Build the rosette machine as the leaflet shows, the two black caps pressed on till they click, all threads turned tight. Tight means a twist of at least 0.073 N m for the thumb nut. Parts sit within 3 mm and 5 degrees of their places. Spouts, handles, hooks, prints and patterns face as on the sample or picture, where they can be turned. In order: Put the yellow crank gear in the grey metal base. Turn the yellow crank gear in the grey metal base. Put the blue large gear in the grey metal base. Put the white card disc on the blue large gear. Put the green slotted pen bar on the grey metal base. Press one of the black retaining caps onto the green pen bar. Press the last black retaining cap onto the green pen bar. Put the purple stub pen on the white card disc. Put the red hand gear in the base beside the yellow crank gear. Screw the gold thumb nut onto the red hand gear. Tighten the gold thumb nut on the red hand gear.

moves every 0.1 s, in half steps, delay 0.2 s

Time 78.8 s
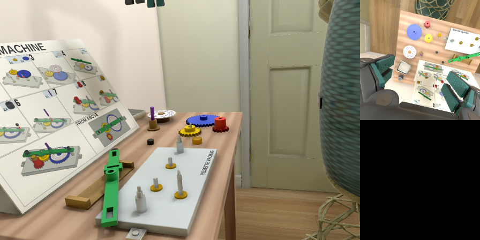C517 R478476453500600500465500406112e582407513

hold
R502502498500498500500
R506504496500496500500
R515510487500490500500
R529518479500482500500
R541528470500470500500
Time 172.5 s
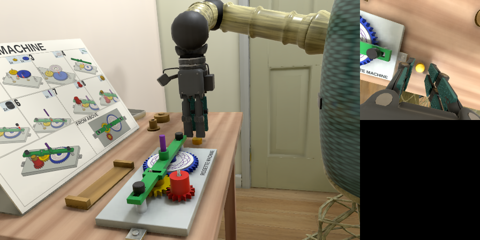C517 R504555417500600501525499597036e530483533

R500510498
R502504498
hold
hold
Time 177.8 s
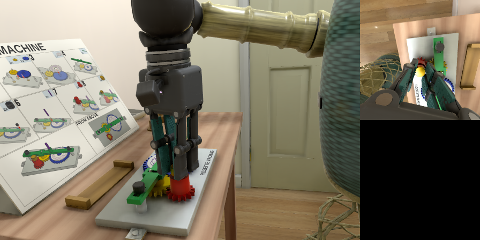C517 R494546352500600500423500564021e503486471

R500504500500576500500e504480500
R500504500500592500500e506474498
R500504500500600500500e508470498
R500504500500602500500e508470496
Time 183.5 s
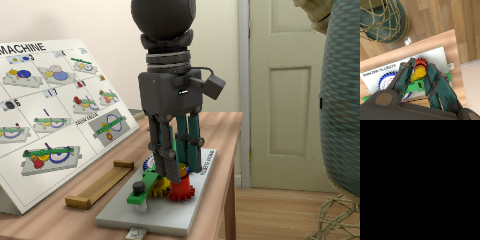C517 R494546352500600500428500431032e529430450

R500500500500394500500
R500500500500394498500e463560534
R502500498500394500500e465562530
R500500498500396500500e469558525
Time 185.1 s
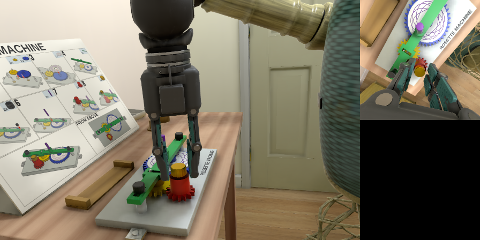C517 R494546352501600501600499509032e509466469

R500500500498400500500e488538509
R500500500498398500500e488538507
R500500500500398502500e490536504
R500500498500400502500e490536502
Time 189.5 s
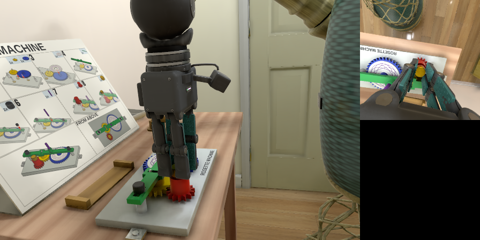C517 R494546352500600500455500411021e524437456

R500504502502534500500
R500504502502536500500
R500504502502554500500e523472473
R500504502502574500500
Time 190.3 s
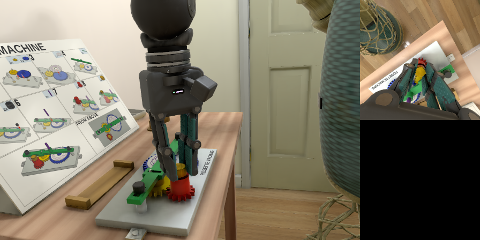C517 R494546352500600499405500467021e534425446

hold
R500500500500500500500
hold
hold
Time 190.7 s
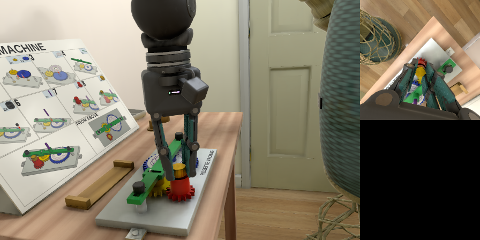C517 R494546352500600499402500481021e536423444

hold
R500500502500496500511
R500502502502480500500
R500504504502460500500e477522519
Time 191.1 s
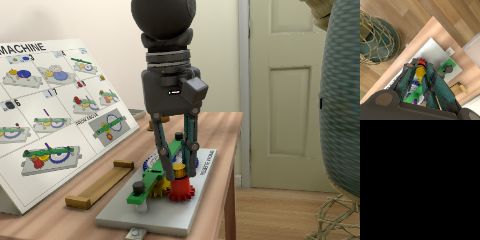C517 R494546352500600499402500481021e536423443

R500504502500436500500
R500500500500418500500e460542540
R502498498500404500500
R500500498500396500500e454558544
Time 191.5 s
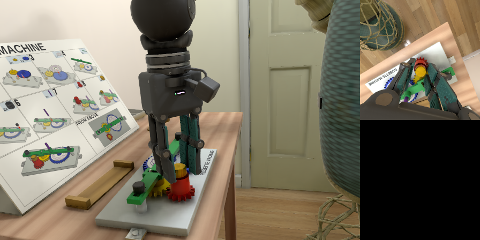C517 R494546352500600500416500446032e532427448

R500500500500394500500
R500500500500392500500e460560538
R502498498500392500500e462562536
R500500498500392500500e465560530
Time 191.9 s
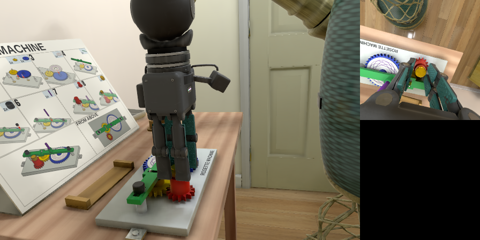C517 R494546352500600500479500402032e523438457

R500500500500392500500e469558525
R500500500500392500500e473556523
R500500500500392500500e475554519
R500500500500398500500e477552515
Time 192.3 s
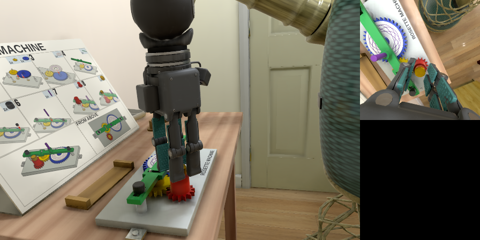C517 R494546352500600500558500419032e515452464

R502500500500424500500
R502502500500450500500
R500500498500462500500e494516504
R500500498500466500500
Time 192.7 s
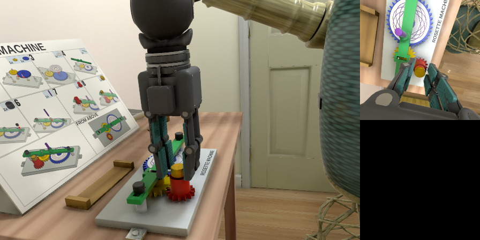C517 R494546352501600500596499472032e510462468

R500500500500468500500e494516504
R500500500500464500500
R500500500500442500500e490526506
R500500500500416500500e486536509
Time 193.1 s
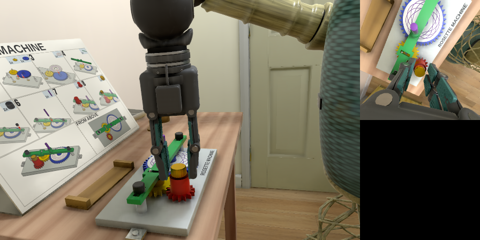C517 R494546352501600500600499498032e509466469

R500500500500402500500e486542509
R500500500500398502500e488540509
R500500500500396500500e488538507
R500500500500396500500e490534504
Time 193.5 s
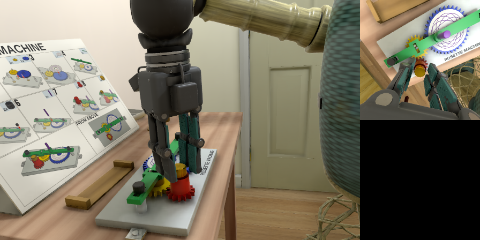C517 R494546352501600501581499559032e506473470

R500500498498396500500e492532504
R500500500500398500500e492534504
R500498500500400500500e492532502
R502500500500406500500e492532500
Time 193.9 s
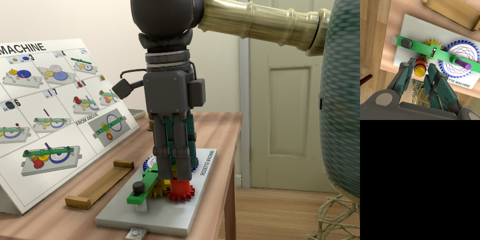C517 R494546352501600500514500599032e504481471

R500500500500418502500
R500500500500436500500e496518498
R500500498500468500484
R500502498500510500500
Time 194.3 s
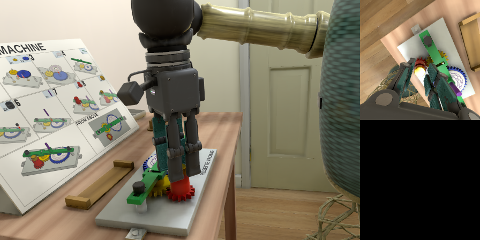C517 R494546352500600501450500587032e503487472

R502500500500546500500e504484500
R502498500500570500500e504482502
R502498500500586500500e506474500
R502498500500598500492e506472500
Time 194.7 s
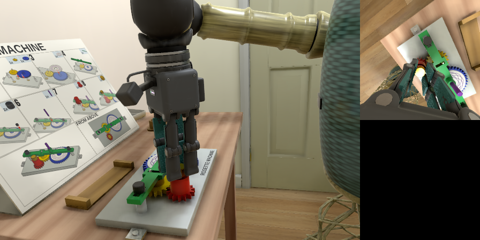C517 R494546352501600500463500593022e503487472

R502498500500602500500
R502500500500604500500e510462496
R502500500500604500500e510466496
R502500500500602498500e510466494
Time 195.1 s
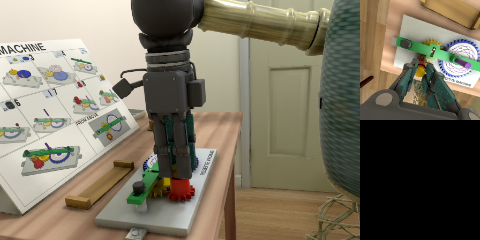C517 R494546352500600500536500593021e504480471

R502500500502602498500e512460491
R500500500502604500500e512460489
R500500500502598500500
R500500500500574500500e510472492
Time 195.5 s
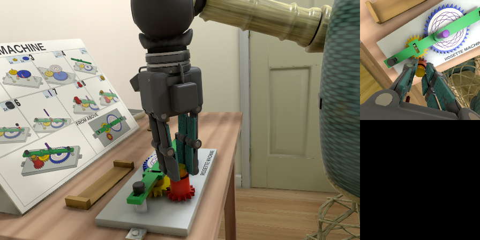C517 R494546352500600500592500540021e506473470

R500500500500548500500
R500500500500538500500
R500500500502536500500
R500500500502534500500e504488496
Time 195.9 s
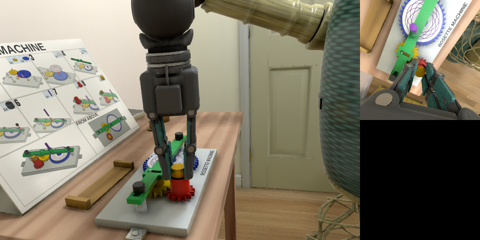C517 R494546352500600500599500490021e509466469

R500500500500536500500
R500500500500558500500e510476494
R500500500500584500500
R500500500500578500500e515464487
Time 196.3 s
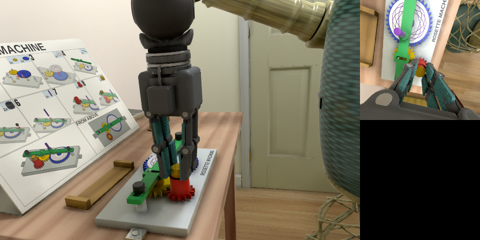C517 R494546352500600500592500461021e510462468

R500500500502554500500
R500500500500538498500
R500500502500536500500
R500500502500536500500e508484494
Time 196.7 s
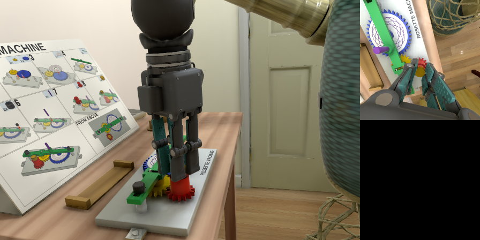C517 R494546352501600500561500421021e513455465

R500500502500534500500
R500502502502554500500e513474487
R500502502502584500500
R500502502502602500500e531446473
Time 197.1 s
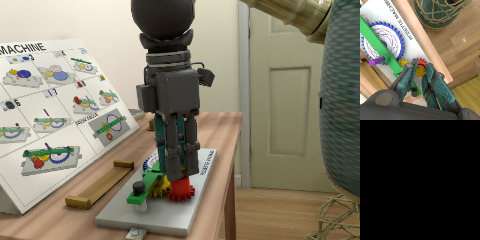C517 R494546352500600500536500407021e515451464

R500502502502608500500
R500502502502608500500e538444462
R500502504502608500500
R500502504502588500500e536454464
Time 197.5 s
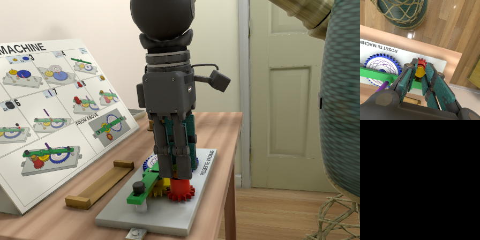C517 R494546352501600500460500408021e521440458

R500502504502556500500
R500502504502536500500
R500502504502530500500
R500502504502528500500e511486485
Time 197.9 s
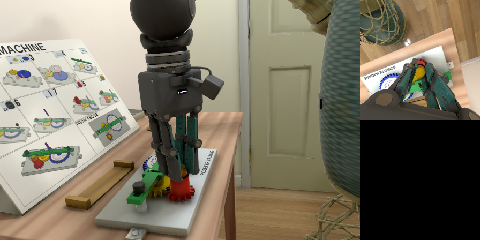C517 R494546352500600499417500444021e529431451

R500502504502528500500
R500502504502534500500
R500502504502540500504e519482479
R500502504502532500500
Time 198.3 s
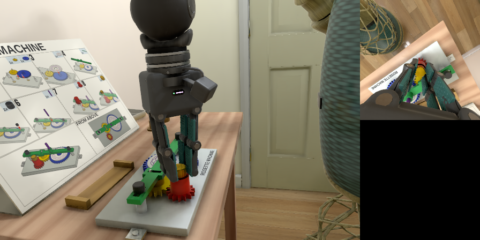C517 R494546352501600500406500465021e532427448

hold
hold
hold
hold
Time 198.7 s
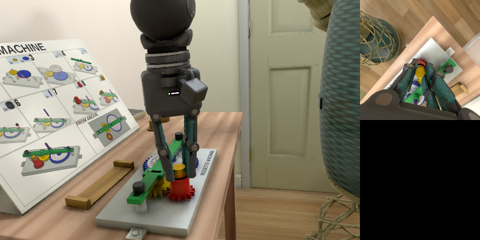C517 R494546352500600500402500483021e535424445

R500500500500500500500
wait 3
R500500502502480500511
R500502504502458500500e479520521
R500502504500436500500
R500500500498420500500e462542542
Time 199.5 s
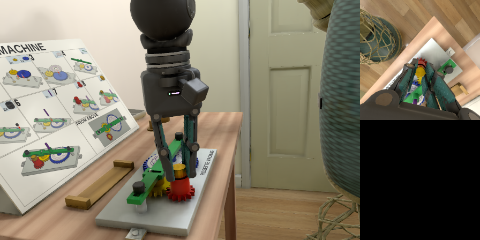C517 R494546352500600500403500477022e534425445

R502500498500406500500e456552546
R500500498500398500500
R500500498500396500500e460558540
R502498500500394500500
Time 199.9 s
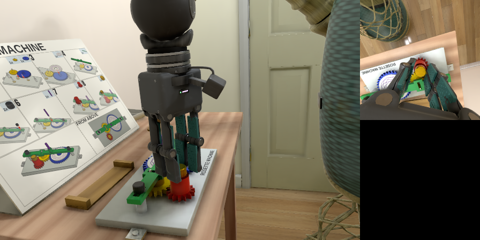C517 R494546352500600500432500427032e526434454

R500500500500394500500e463558534
R500500500500394500500e465560530
R500500500500394500500e469558525
R500500500500394500500
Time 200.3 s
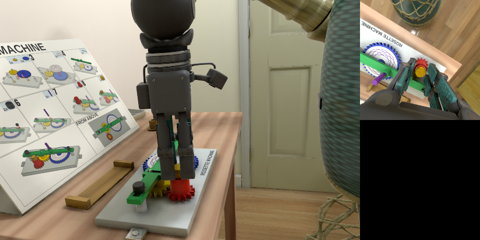C517 R494546352500600500506500400032e518446462

R502500498500394500500e477552517
R502500498500394500500e477556517
R500500500500394500500e479552515
R500500500500394500500e480548511
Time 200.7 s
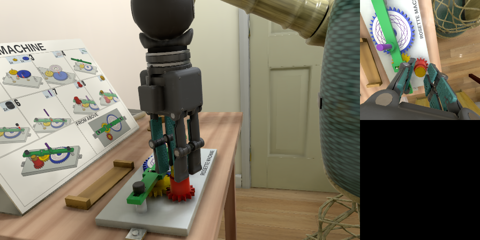C517 R494546352500600500577500436032e512458467

R500500498500394500500e484542509
R500500500500396500500e486542509
R500500500500402500500
R500500500500412500500e488536507
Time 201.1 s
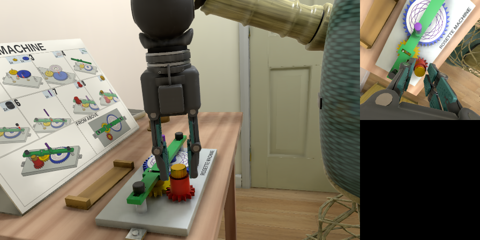C517 R494546352501600500599499512032e508469469

R500500500500432500500
R500502500500454500484
R500500500500492500500e500502500
R502498498500530500500e502492500
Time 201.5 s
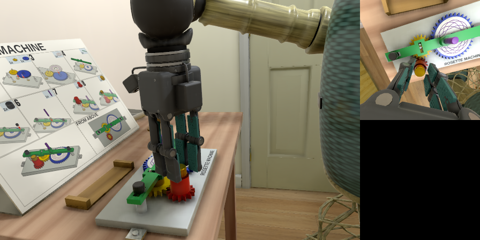C517 R494546352501600501571499570032e505476471

R502500500500560500500e506480498
R502500500500580500500e510470496
R502500500500594500492e512464493
R500500500500598500500e514460491
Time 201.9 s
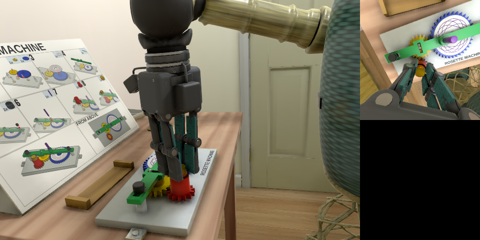C517 R494546352501600500582499558021e506475471

R500500500502576500500
R500500500502548500500e508478494
R500500500500536500500
R500500500500534500500e504486496
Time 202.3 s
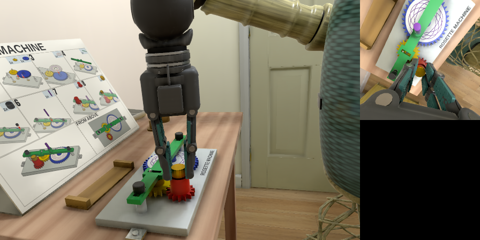C517 R494546352501600500600499495021e508467469

R500500500502534500500
R500500500500538500500e506484496
R500500500500562500500e512474493
R500500500500586500500e517462487
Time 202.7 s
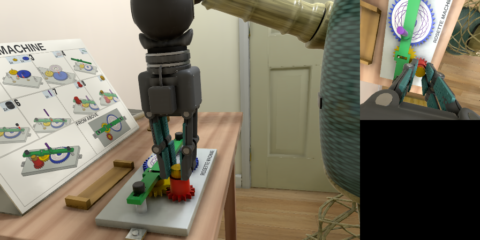C517 R494546352501600500595500468021e510463468

R500500500502574500500
R500500500502550500504
R500500500500538500500e508482494
R500500500500534500500
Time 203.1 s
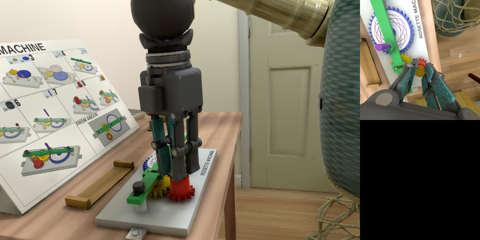C517 R494546352501600500566500425021e513456466

R500500500500534500500e508484494
R500500500502538500500
R500500502502562500500e515470485
R500502502500590500500
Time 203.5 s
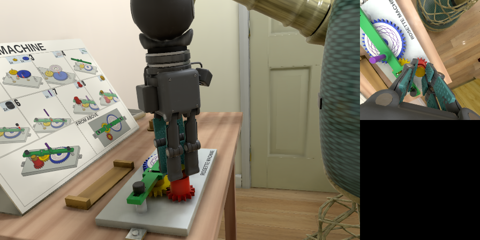C517 R494546352501600500543500409021e514452465

R500502502502602500500e531446471
R500502502502604500500e535446466
R500502502502606500500e538444462
R500502502502602500500
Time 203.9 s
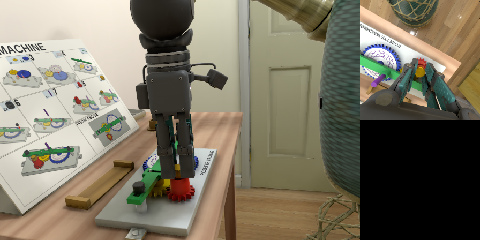C517 R494546352501600500483500402021e519443460

R500502504502576500500e531458467
R500502504502546500500
R500502504502532500500
R500502504502530500500e513486483
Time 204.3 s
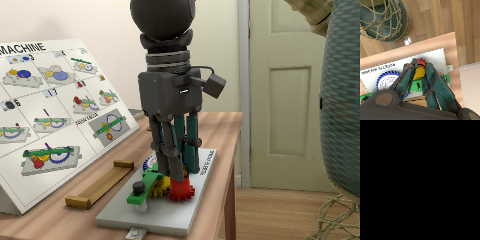C517 R494546352500600499422500437021e527432453

R500502504502528500500
R500502504502528500500
R500502504502534500500e515484479
R500502504502538500500
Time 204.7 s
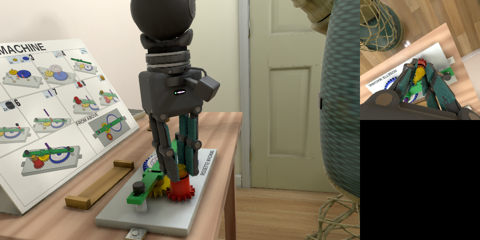C517 R494546352500600499410500457021e530429450

R500502504502526500500
hold
hold
R500500502500500500500
